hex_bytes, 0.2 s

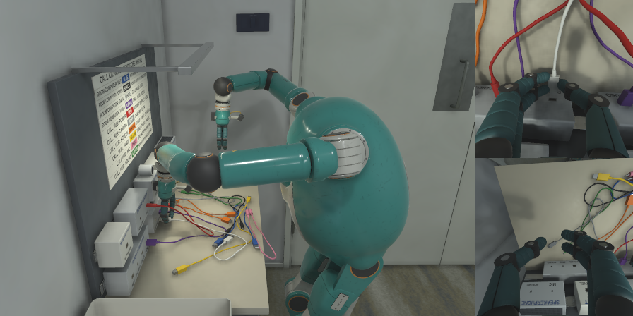R -66 499 1371, -4 100 0, -1 0 -100, 23, tips 0 -20 146, 12 19 146, -12 19 147. L -242 635 1042, -8 100 4, -2 4 -100, 10, tips 0 13 144, 12 -14 146, -12 -14 146. Base. Camera 682, 0 38 93, 100 1 0

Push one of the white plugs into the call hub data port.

800800800800800800D268008008008008008008008008007D68038048007CA800FFF800800800800800800800800800800800800
